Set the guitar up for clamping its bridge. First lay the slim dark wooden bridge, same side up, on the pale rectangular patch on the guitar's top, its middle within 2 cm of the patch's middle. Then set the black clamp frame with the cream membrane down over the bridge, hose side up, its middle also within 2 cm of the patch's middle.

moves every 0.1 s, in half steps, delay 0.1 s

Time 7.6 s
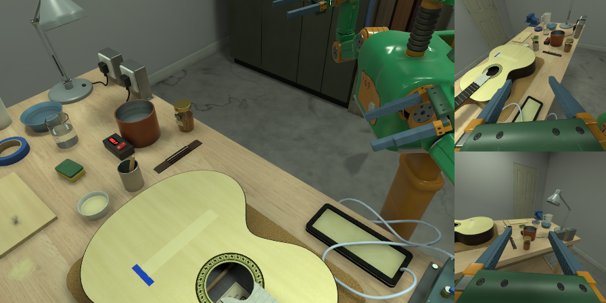C542 R528588498406508466466500594080e589634520 L556599371414549514518504598080e594603328

hold
R490508490501498498500
R472522477502494497497
R451536462505492494500
R436546449507490490491
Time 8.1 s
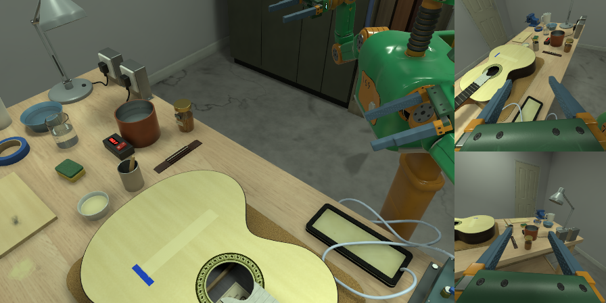C542 R524592494408510463463499593077e589635520 L556599372414549514518504598080e594603328

R428552443507488490500
R424554441505486489493
R426556439507486487500
R427556440508486489494
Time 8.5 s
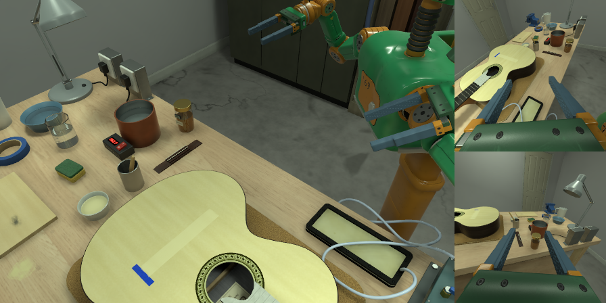C542 R507603482413519455454498589063e587633520 L556599371414549513518504598080e594603328

R428556443507488490500e459452515
R425556446507490490493e440472498
R425554446507488490500e421502473
R425554443508488489500
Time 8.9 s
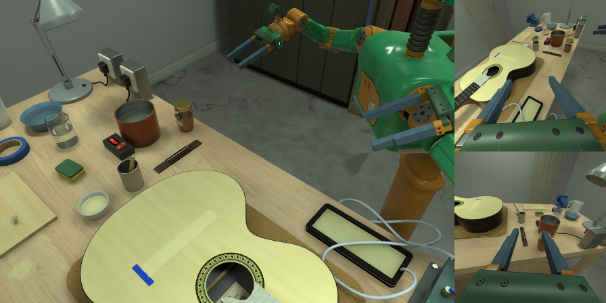C542 R490616469419529449446497584050e578625523 L556599372414549513518504598080e594603328

R426554442508488489500
R426552442507488490500
R426552442507488490500
R425552443508488489500 L504500501
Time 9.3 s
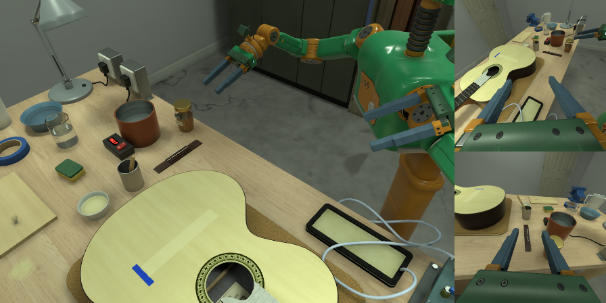C542 R473628456428539442437499578050e559629511 L556599371414550513518504598080e594603328

R427552445510488490500
R428550446509488491500
R440542457506492492500
R458530470505496494500
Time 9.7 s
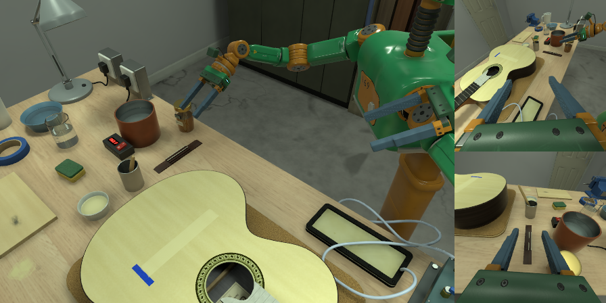C542 R457640443438548438429500571050e545624493 L556599371414550513518504598080e594603328

R477516484504498498500
R492506494
hold
hold
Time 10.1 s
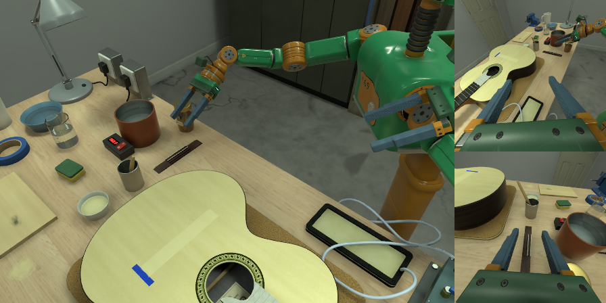C542 R453643439440550437428500569050e539618483 L556599371414549514518504598080e594603328

R503498502
hold
R503502502 L502502501
R503510502e500510497 L503510502e500512500
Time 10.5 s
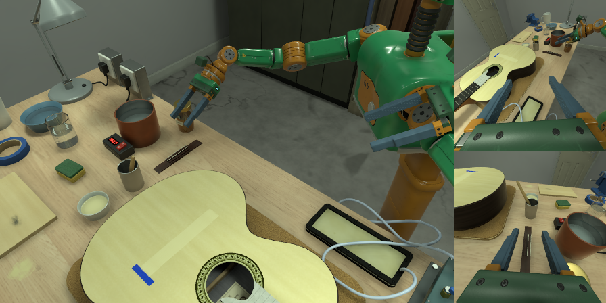C542 R453643440440550438428500569050e539618483 L556599371414550514518504598080e594603328

R503524502e500524497 L503524502e500526500
R503540502e500536497 L503540502e497540500
R502548501e500540497 L502548501e493546500
R502548501e500542497 L502548501e496546499
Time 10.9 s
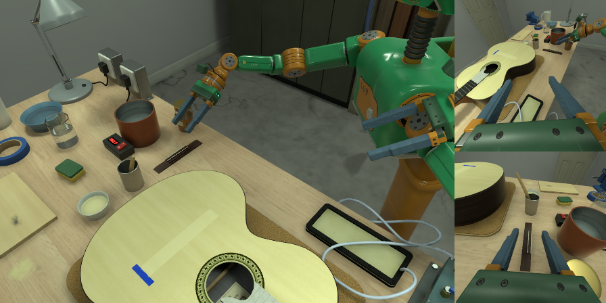C542 R453650440440550438428500569050e540623483 L556606371414549514518504598080e594608328

R503542502e500542497 L503544502e500544500
R504540501e498542499 L503544502e500544500
R504540501e498542499 L503540502e503542500
R503530502e498536499 L502530504e507534500
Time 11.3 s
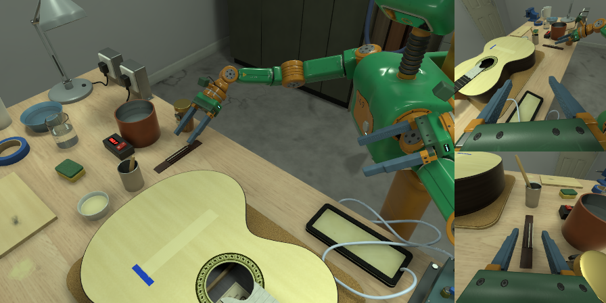C542 R453660440440550438428500569050e539633483 L556616371414550514518504598080e593619328

R503514502e498520499 L502516504e506518499
Re498506499 L502504501
hold
L503500502
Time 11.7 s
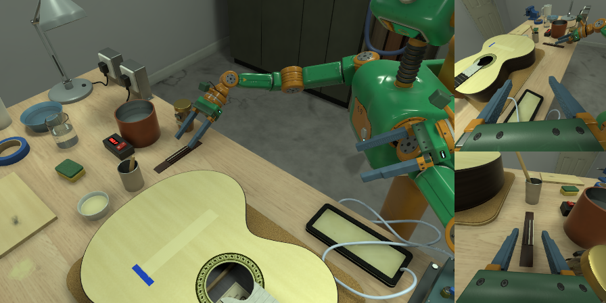C542 R453663440440550438428500569050e539638483 L556619371414550514518504598080e595623328

hold
hold
R506504502
R508508503
R509508504500498500500
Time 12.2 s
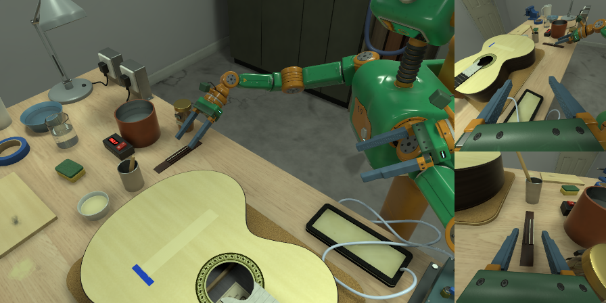C542 R453664440440550438428500569050e540638483 L556619371414550514518504598080e595623328

R509508504
R508510503
R506510502
R505510504
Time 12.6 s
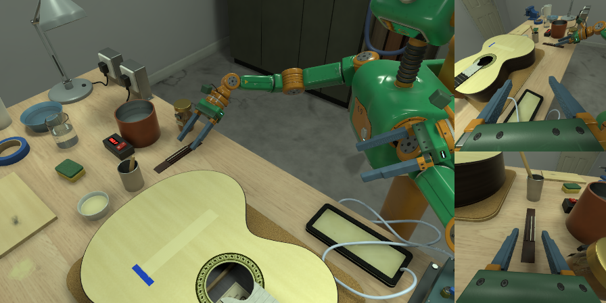C542 R454666440440550437427500569050e540640484 L556619371414550514518504598080e595623328

R505510504
R503510502
R503510502
R504510501
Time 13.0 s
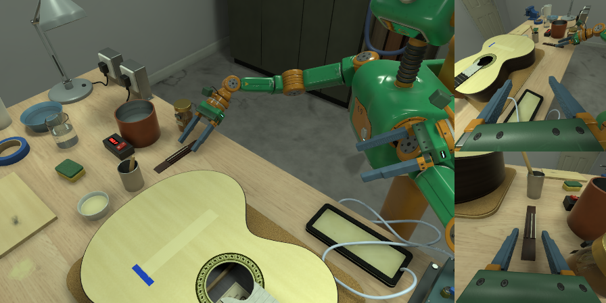C542 R455668441440550437427500569050e541642485 L556619371414550514518504598080e595623328

R503510500
R502510501
R503508502
R503500502
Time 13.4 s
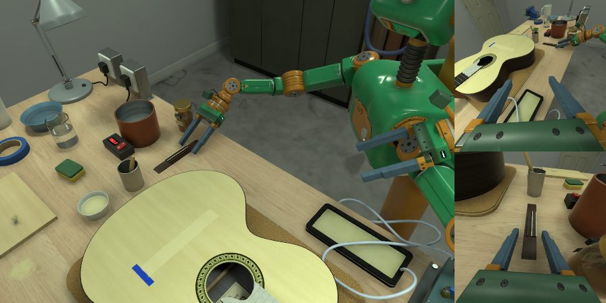C542 R455670440440550437427500569050e541642484 L556619371414549514518504598080e595623328

hold
hold
hold
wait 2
R503500502500500500460
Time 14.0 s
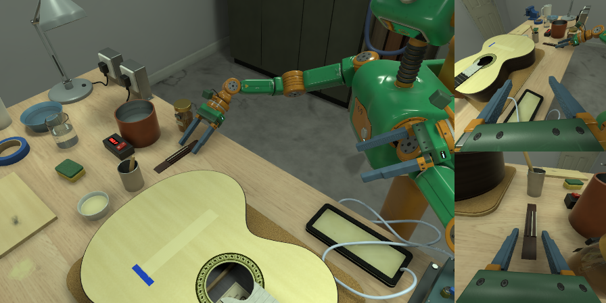C542 R455670440440550437428500569050e541642484 L556619371414550514518504598080e595623328

R503500502500500500460
R500500503500500500465
hold
R503496502
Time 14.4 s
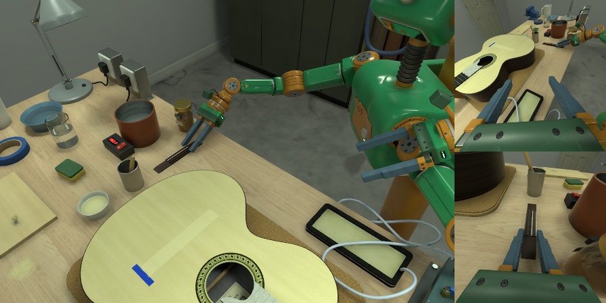C542 R455670440441550437427500569027e541642484 L556619371414549514518504598080e595623328

R513480499500508500500
R524466498500516500500
R532466493500516500500
R532472493500514500500
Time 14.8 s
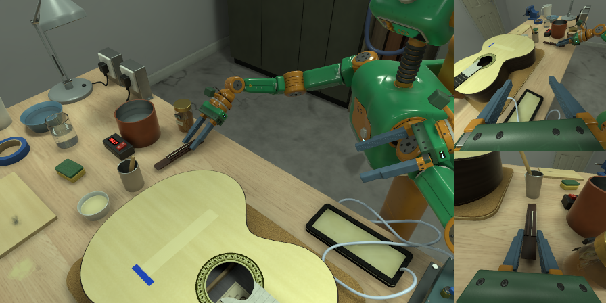C542 R457666440437551442432500573027e543645489 L556619371414550514518504598080e595623328

R520486497500510500500
hold
R502500501
hold
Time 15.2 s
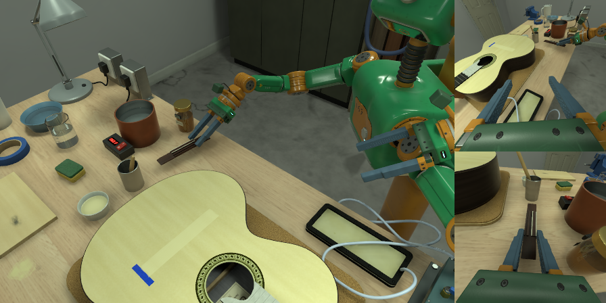C542 R460663439432551447438499578027e545647492 L556619371414549514518504598080e595623328

R504496501
R516490499499508502500
R528482495499516502500
R541480490500524500500
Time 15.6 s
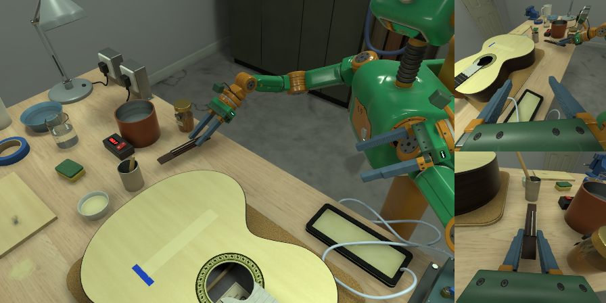C542 R461662439431551448440499580027e546647493 L556619371414550514518504598080e595623328

R549482486498528499500
R555488485497530500500
R559496483499532502500
R560502479499532502500e495506476
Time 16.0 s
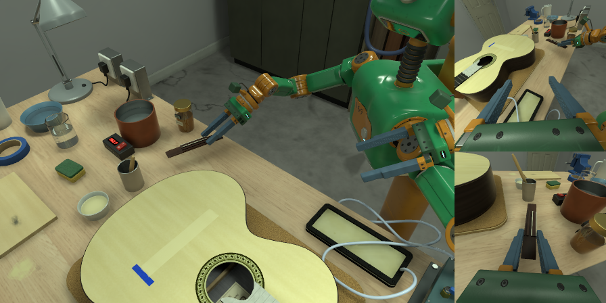C542 R471658437422550463458499591027e548652492 L556619371414550514518504598080e595623328

R560508472498530499500e471450496
R554522470497530498500e453408493
R543532474498528499500e458414470
R528532478500520500500e473446456
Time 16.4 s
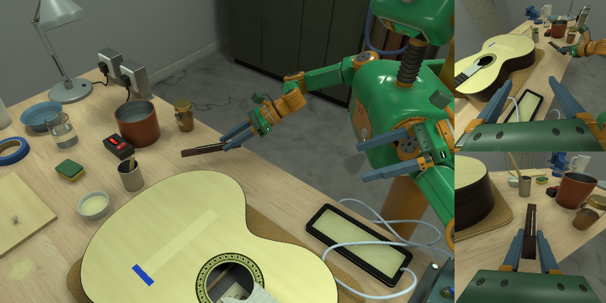C542 R484660430414548483480500598027e543644489 L556619371414550514518504598080e595623328

R513526482500512500500e485470462
R506516492e494486478
hold
R503500502
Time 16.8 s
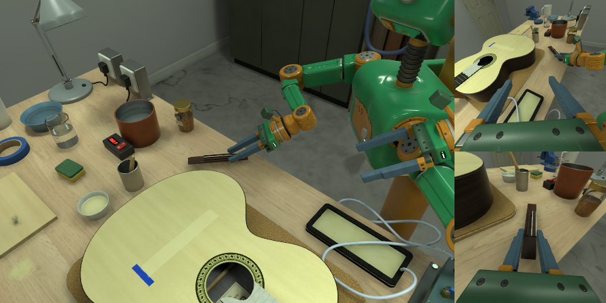C542 R488665426413548492491500600027e539636482 L556619371414550514518504598080e595623328

hold
hold
hold
hold
R503498502
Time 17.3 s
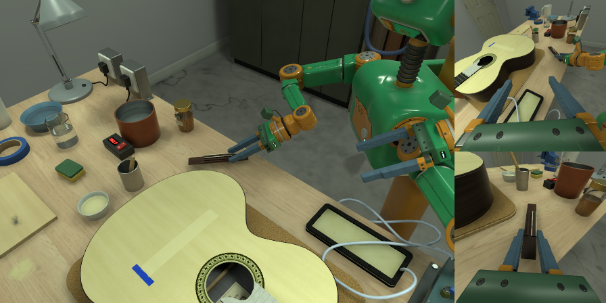C542 R488665426413548491490500600027e539636482 L556619371414550514518504598080e595623328

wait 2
R502500504
hold
R502502501
R502506501
R502508501500502500500
R500510503e498494496
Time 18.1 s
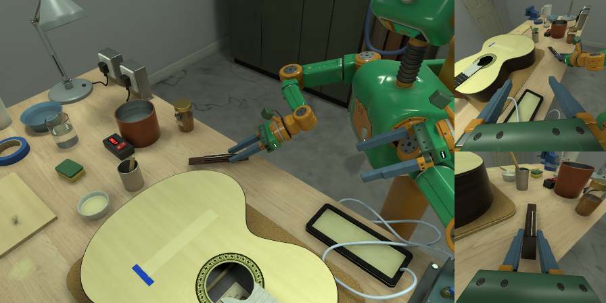C542 R488666426413548492490500600027e539636482 L556619371414550514518504598080e595623328

R500510503
R502508501
R502508501e498494499
R502510501e498492499
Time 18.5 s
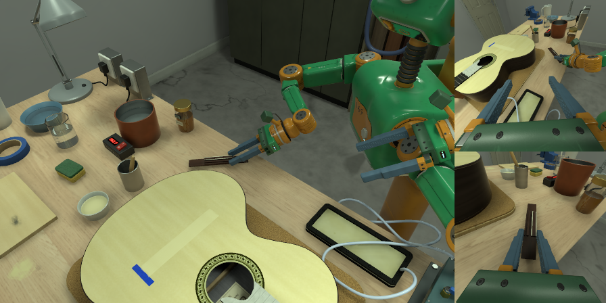C542 R488668426413548492491500600027e539636481 L556619371414550514518504598080e595623328

R503510502e500498497
R503510502501500498500e500500497
R502500501
R502500501500500497500
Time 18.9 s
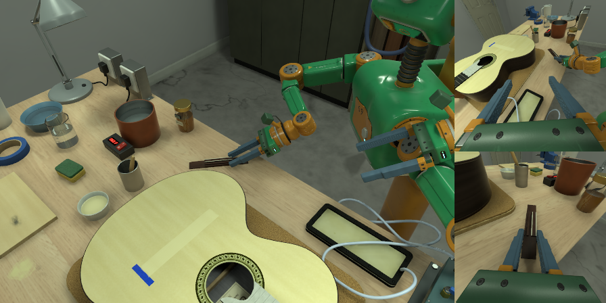C542 R488669426412547493491500600027e538635481 L556619371414549514518504598080e595623328

hold
hold
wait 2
R503500502500500500519
hold
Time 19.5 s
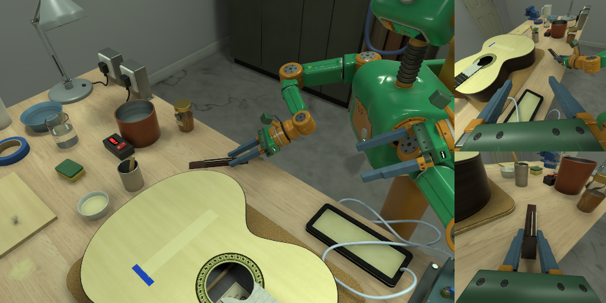C542 R488669426413548493492500600027e538634481 L556619371414550514518504598080e595623328

hold
hold
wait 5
R501500506
hold
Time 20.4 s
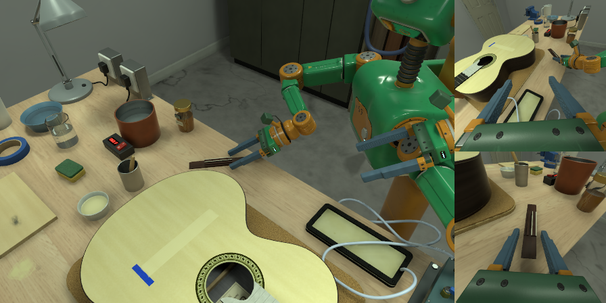C542 R488669426413548493491500600046e538634481 L556619371414550514518504598080e595623328

R500500503
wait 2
R502496501 L502496501
R502486501e500488503 L502486501e498486499
R502472501e500472503 L503472502e497472500
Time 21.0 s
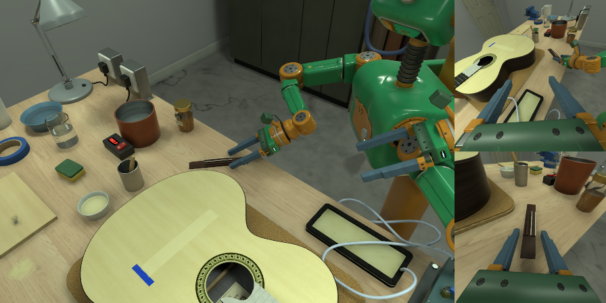C542 R488669426413549493492500600046e538634481 L556619371414550514518504598080e595623328

R503460502e500462503 L505460504e500460500
R503450502e499456502 L502450504e504454501
R503450502e499456502 L500450503e504454501
R500456503e499460502 L502456501e500460500
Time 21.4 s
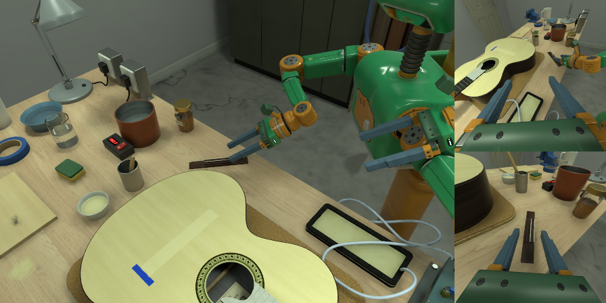C542 R488661426413549493491500600046e538627481 L556610371414550514518504598080e595614328

R500462503e500462500 L503462502e497464500
R502464501e500462500 L503464502e498464499
R502462501e500462500 L502462501e498464499
R502460501e502462501 L502462504e498462499
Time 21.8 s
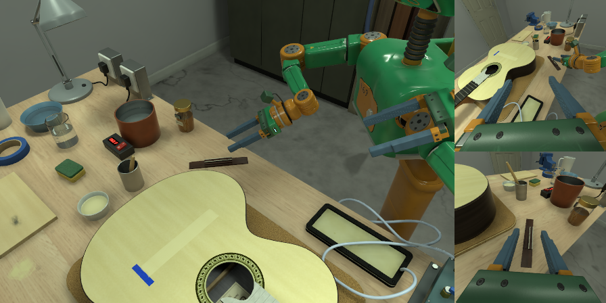C542 R488652426413549493491500600046e538618482 L556601371414550514518504598080e595606328

R503456502e500458500 L502456504e500458500
R503458502e499456502 L503456502e500460500
R500462503e500462500 L503462502e497464500
R502462501e502462501 L502464501e497464500
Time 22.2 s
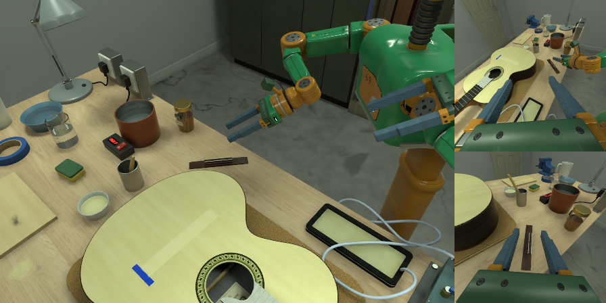C542 R488642426413548493491500600046e538609481 L556592371414550514518504598080e596596328

R502466501e502462501 L500466503e494466498
R503478502e502472501 L502478504e493476500
R503492502 L503492502
hold
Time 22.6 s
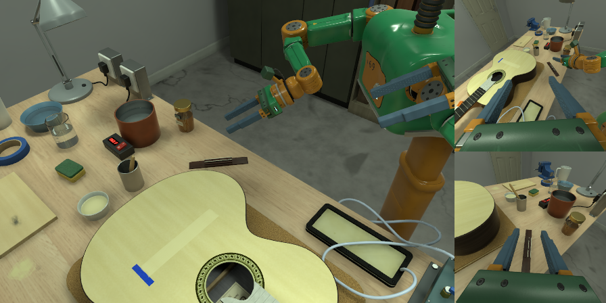C542 R488635426413548493492500600046e539601481 L556585371414549514518504598080e595589328

hold
hold
hold
R502498521e500488520 L485492514502506497500
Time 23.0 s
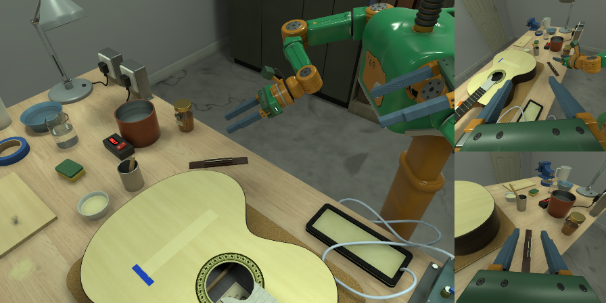C542 R488636426413548493492500600046e539601481 L556585371414550514518504598080e594589328

R503496544500500497500e502474541 L460488528505514494500
R504496567e512478563 L438490544507522493500
R504494584500500497500e523482578 L423488555509528494500
R505494592501502496500 L418486559511530498500
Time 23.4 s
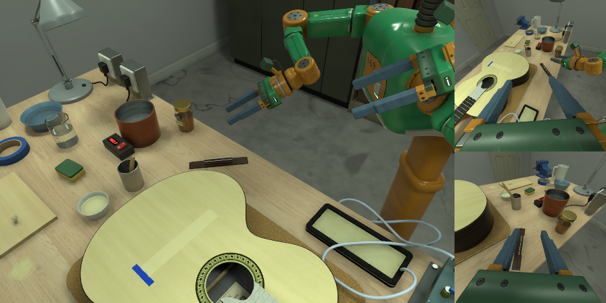C542 R488635436413549492491500600046e540597490 L545583378420554527531498595080e594589328

R505494595501502496500 L421486559516530502495
R505494595501502496500 L427488556518532506500
R505494595501502496500 L431494554520530510496
R504494590501502496500 L436500548522526514500
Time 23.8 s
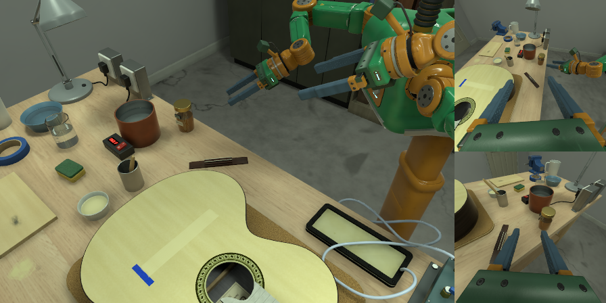C542 R489634457415552492491501600046e549595509 L528581391430550551552488584071e593585328

R504494580 L442504542523524516497
R504496560501502498500 L451512537523522519500
R502498538 L459520532526520522496
R502498518 L468528524528516523500
